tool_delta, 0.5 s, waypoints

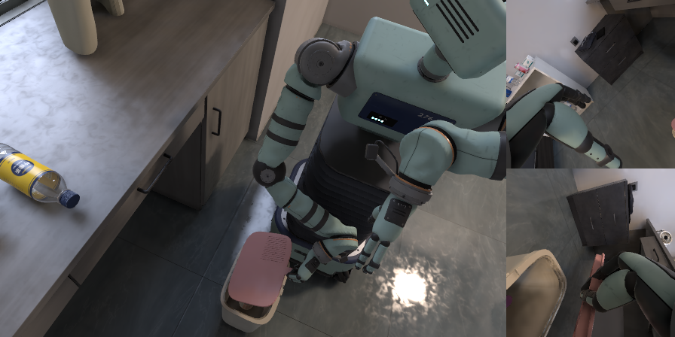R 240 979 334, -51 84 19, -49 -10 -87, 0, tips 11 37 102, 15 43 103, 5 38 52. L 284 541 249, 0 100 1, 38 -1 93, 81, tips 13 10 103, 18 -89 104, 3 -89 105. Camera 1433, 11 80 59, 99 -13 0

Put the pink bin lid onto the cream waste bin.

R517499527499500501500t502516492i502484492m500500500 L500501533501500500500
